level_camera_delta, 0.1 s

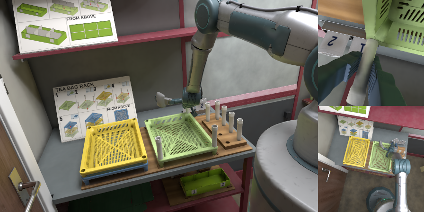R 97 518 1078, -4 57 82, -100 2 -6, 18. Base. Camera 612, -4 42 90, 100 10 0

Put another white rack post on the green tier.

R501502499500500500515 B500500500
